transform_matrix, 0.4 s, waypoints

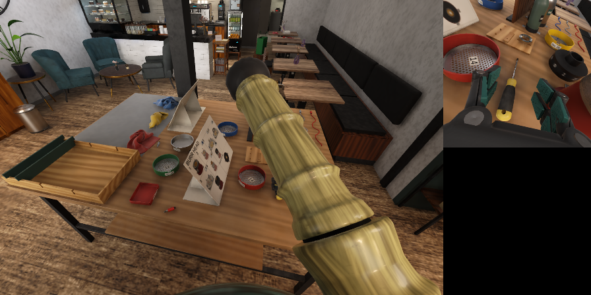R 623 -479 83, 76 -24 -60, -29 -96 2, 72. Base. Head -16 40. Camera 132 -25 817, 74 -21 -64, -27 -96 0
matrix: 0.578 -0.287 0.764 0.623 -0.156 -0.958 -0.241 -0.479 0.801 0.020 -0.598 0.083; gripper: 0.072
base: 0.000 0.000 0.000
head: -0.278 0.698

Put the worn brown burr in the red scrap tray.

matrix: 0.789 -0.383 0.480 0.613 -0.201 -0.900 -0.387 -0.522 0.580 0.209 -0.787 0.196
head: -0.277 0.697
